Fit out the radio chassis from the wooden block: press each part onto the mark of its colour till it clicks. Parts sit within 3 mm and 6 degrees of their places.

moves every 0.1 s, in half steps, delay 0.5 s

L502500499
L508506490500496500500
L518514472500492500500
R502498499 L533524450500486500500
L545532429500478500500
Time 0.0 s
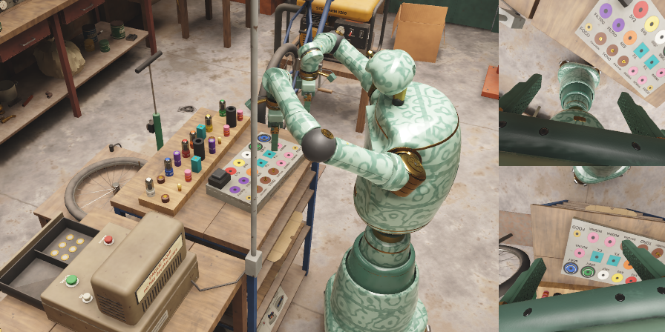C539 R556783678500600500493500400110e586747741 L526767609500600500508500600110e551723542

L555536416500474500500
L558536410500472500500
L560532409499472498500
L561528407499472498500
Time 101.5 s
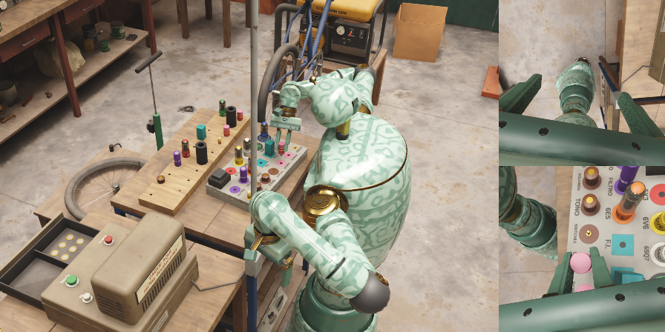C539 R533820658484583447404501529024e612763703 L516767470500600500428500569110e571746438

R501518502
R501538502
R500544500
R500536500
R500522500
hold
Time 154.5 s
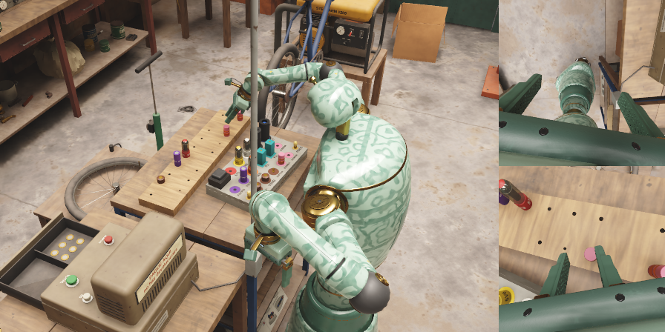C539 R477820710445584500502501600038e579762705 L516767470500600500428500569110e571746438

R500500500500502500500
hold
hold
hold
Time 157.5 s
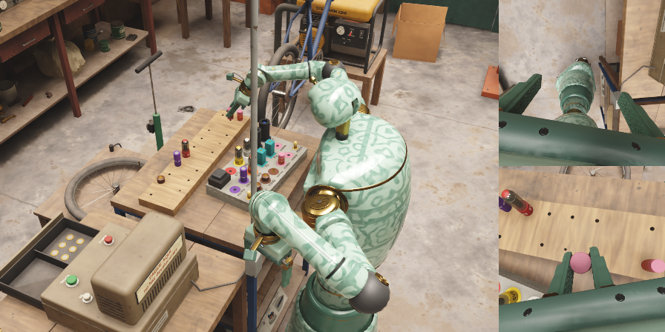C539 R484809708445583501502500600024e590760706 L516767470500600500428500569110e571746438

R603488453499492498500e597524465 Le500502500
R591508457499492498500e587524463
R573538467499494498500e574518465
R547570479499496498500e550514474
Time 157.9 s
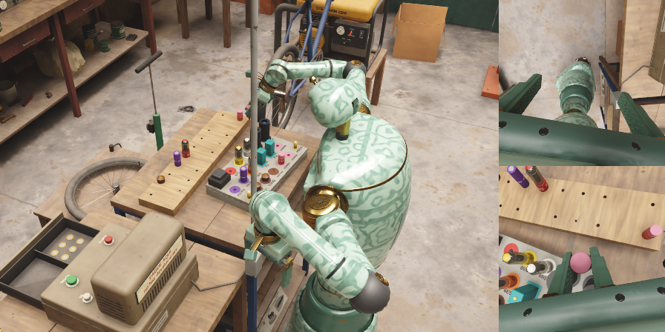C539 R502803700445583499498500600024e605760705 L516767470500600500428500569110e571746438

R520586490e525510486
R503582498
R500564500
R503538500
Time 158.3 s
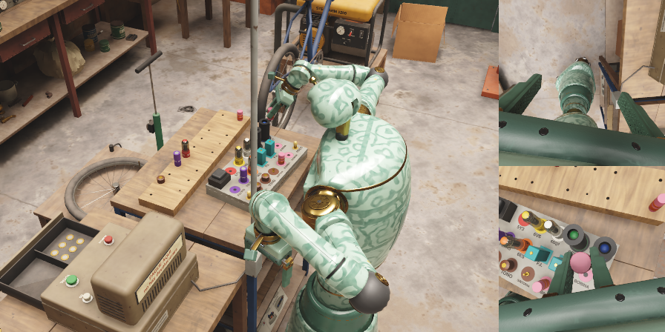C539 R523801691445584496493500600024e625764698 L516767470500600500428500569110e571747438

R503516500
hold
hold
hold
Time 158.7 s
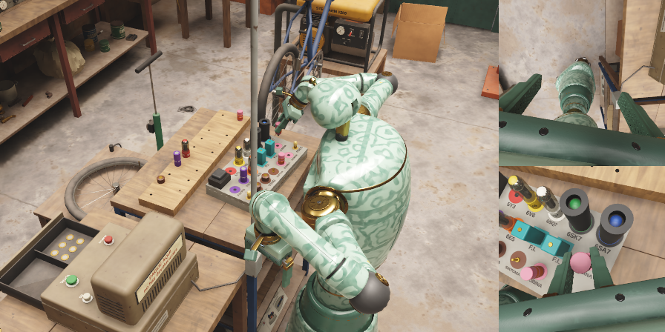C539 R528817688446584495491500600024e631767694 L516767470500600500428500569110e571747438

R498518501
R496536501
R496544501
R498536501
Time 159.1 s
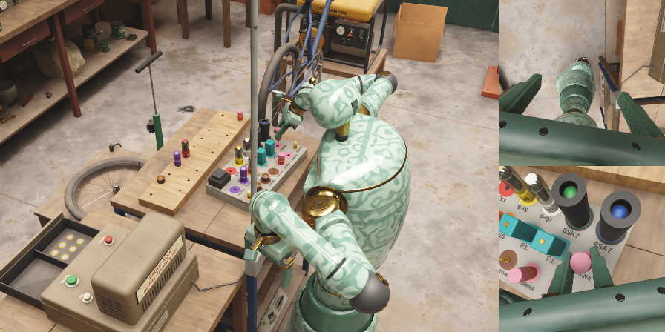C539 R529822688446584495491500600024e631766695 L516767470500600500428500569110e571747438

R501522502
hold
hold
hold
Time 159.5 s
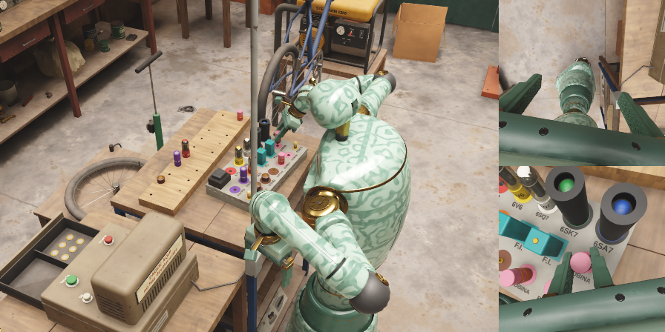C539 R528828688446584495491501600024e629766696 L516767470500600500428500569110e571747438

R497510500
R496520501
R496526501
R496528501
R496520501
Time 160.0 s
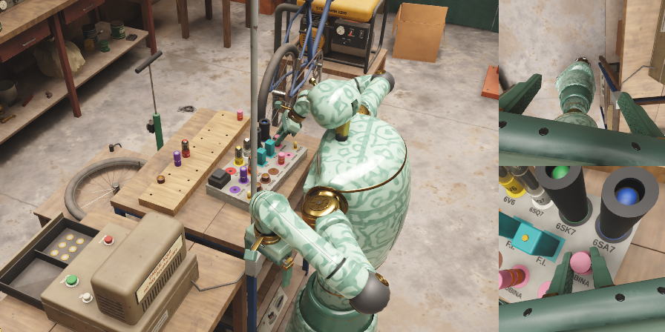C539 R528831688446584494491501600024e628766696 L516767470500600500428500569110e571747438

R498512501
R498510501
hold
hold
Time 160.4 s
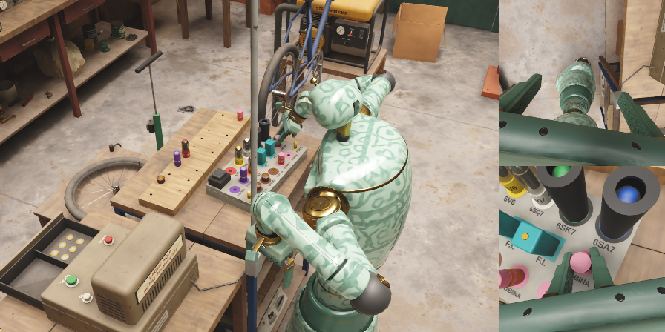C539 R528831688444583495491500600024e628766696 L517767469500600500428499569110e571747438

R498502501
R500494500
hold
hold
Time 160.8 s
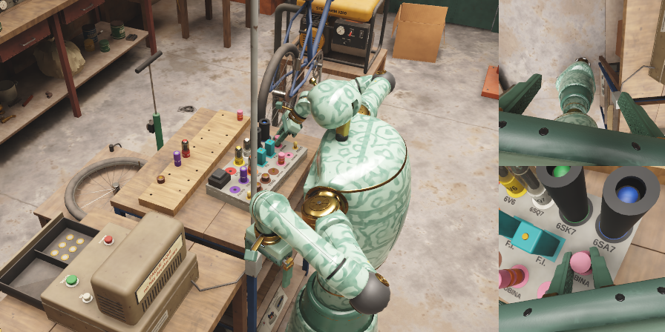C539 R528831688444583495491500600024e629766696 L516767470500600500428500569110e571747438

hold
hold
R500492500499500498510
R500492500499500498509
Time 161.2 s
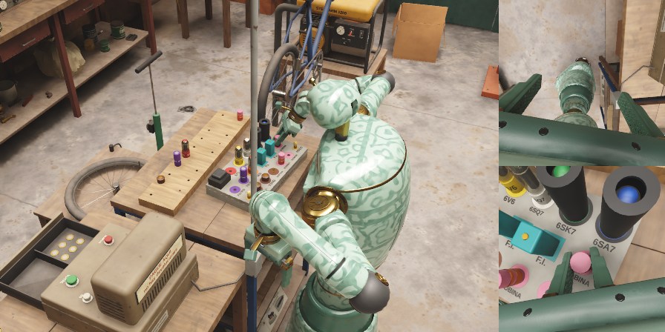C539 R528831688445583495490500600024e629766696 L516767470500600500428500569110e571747438

hold
hold
R500498500
R500478500e506508495 Le499500498
R500452500
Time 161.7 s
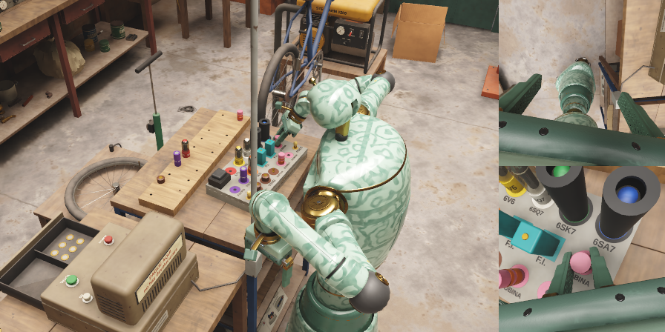C539 R528830688445583495490500600034e629766696 L516767470500600500428500569110e571747438

R502424499
R498410504
R479420529500506500500
R457444559500512500504
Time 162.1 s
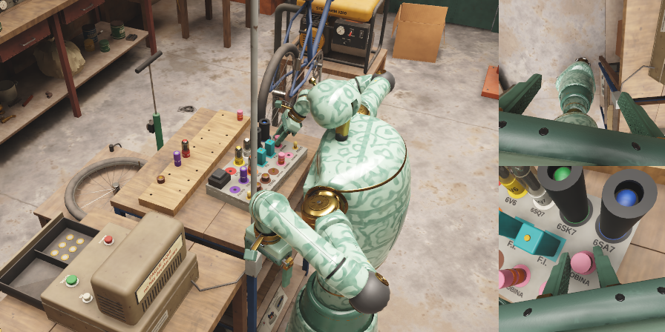C539 R528829688446584494490500600033e629766696 L516767470500600500428500569110e571747438

R438472580500516500500
R431492591500520500500
R431504594500522500500
R432510595501520502500
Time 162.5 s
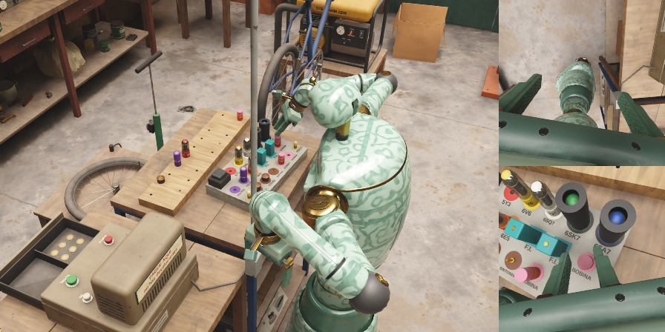C539 R528816689446584495491500600033e631766695 L516767470500600500428500569110e571747438

R432514595501520502500
R432518595501522502500
R432522595501522502500e415488515
R435526593503520500500e412484510
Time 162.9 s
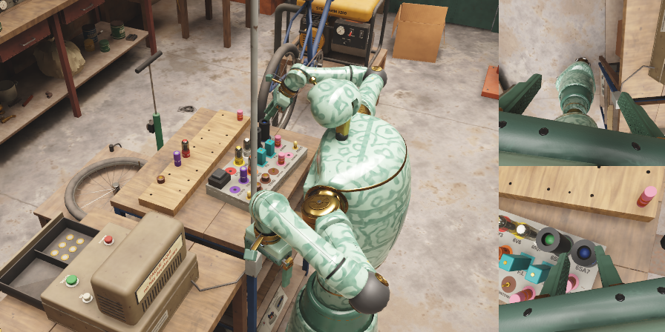C539 R517808704446584500502501600037e620763700 L516767470500600500428500569110e571747438

R442536582503518500500e418494502
R455548565503516500500
R474554538
R492546516
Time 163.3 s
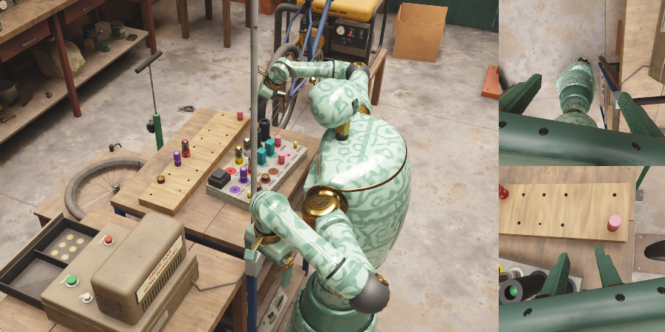C539 R502811723446584508516501599037e604761705 L516767470500600500428500569110e571747438

R502528503
R503510500
hold
hold
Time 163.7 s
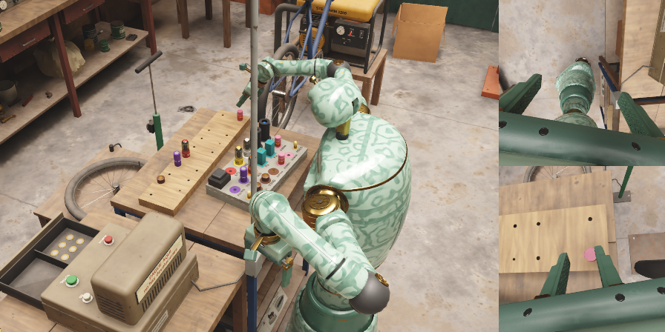C539 R490818739448584514528501596037e587760706 L516767470500600500428500569110e571747437

R500518500
R499536498
R499546498
R500542500
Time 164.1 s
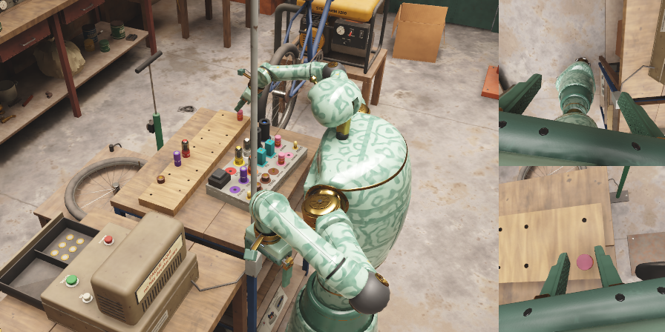C539 R489825741447584516529501596037e584762706 L516767470500600500428500569110e571747437

R502530499
R501516502
hold
R500500500
